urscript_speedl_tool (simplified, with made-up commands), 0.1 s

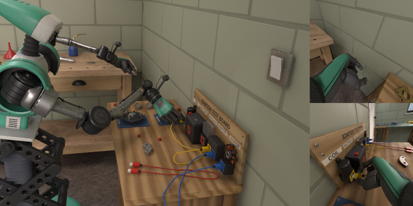R 132 546 1207, 69 73 6, 18 -9 -98, 3, tips 15 35 124, 25 59 126, 7 45 63, -10 43 56, -22 42 51. L -112 456 1670, 67 71 -22, -31 0 -95, 15, tips 14 -26 124, 15 -68 125, 7 -43 74, -10 -41 66, -22 -39 60. Base. Camera 598, 1 36 93, 100 -3 0

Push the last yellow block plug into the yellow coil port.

right: speedl(in_tool([0.004, -0.006, 0.013, -0.08, 0.17, 0.08]), a=5)
right: rq_move(255)
right: set_thumb([0.000, 0.000, 0.000])
right: set_index([0.000, 0.000, 0.000])
right: set_middle([0.000, 0.000, 0.000])
right: set_ring([0.000, 0.000, 0.000])
right: set_little([0.000, 0.000, 0.000])
left: speedl(in_tool([0.000, 0.000, 0.000, 0.00, 0.00, 0.00]), a=5)
left: rq_move(215)
left: set_thumb([0.000, 0.000, 0.000])
left: set_index([0.000, 0.000, 0.000])
left: set_middle([0.000, 0.000, 0.000])
left: set_ring([0.000, 0.000, 0.000])
left: set_little([0.000, 0.000, 0.000])
set_base([0.000, 0.000, 0.00])
